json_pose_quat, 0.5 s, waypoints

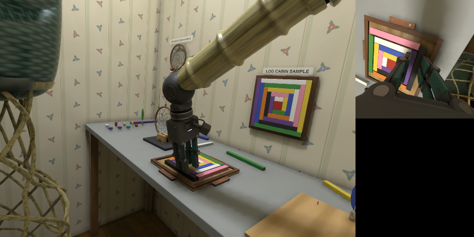R 401 -358 51, 25 -6 -97, -92 30 -26, 27. Camera -91 -620 289, 83 52 -18, 54 -84 8
{"arm": {"position": [0.401, -0.358, 0.051], "rotation": [0.084, -0.585, 0.800, -0.101], "gripper": 0.027}}

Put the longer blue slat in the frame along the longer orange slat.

{"arm": {"position": [0.574, -0.280, 0.067], "rotation": [0.079, -0.604, 0.787, -0.100], "gripper": 0.030}}
